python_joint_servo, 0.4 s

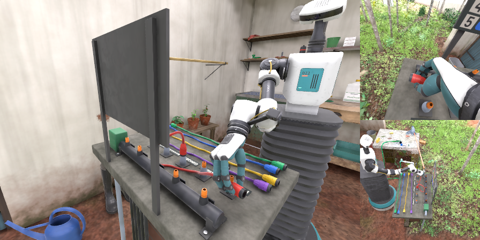R joints 46 -7 67 -9 -63 40, 716 -163 77, 26 34 -90, 87 -49 7, 19, tips 15 31 123, 24 66 125, 5 64 124, -11 43 56, -22 41 51. Torso joints 337. Base. Camera 1090 -98 358, -81 -51 -29, -54 84 2
arm.servo_j([0.805, -0.114, 1.163, -0.153, -1.104, 0.694])
arm.gripper.move(0.019)
arm.move_thumb(0.015, 0.031, 0.123)
arm.move_index(0.024, 0.066, 0.125)
arm.move_middle(0.005, 0.064, 0.124)
arm.move_ring(-0.011, 0.043, 0.056)
arm.move_little(-0.022, 0.041, 0.051)
torso.move(0.337)
base.move(0.000, 0.000, 0.000)

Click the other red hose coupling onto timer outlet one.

arm.servo_j([0.821, -0.126, 1.191, -0.192, -1.096, 0.509])
arm.gripper.move(0.004)
arm.move_thumb(0.019, 0.062, 0.110)
arm.move_index(0.022, 0.049, 0.120)
arm.move_middle(0.005, 0.050, 0.118)
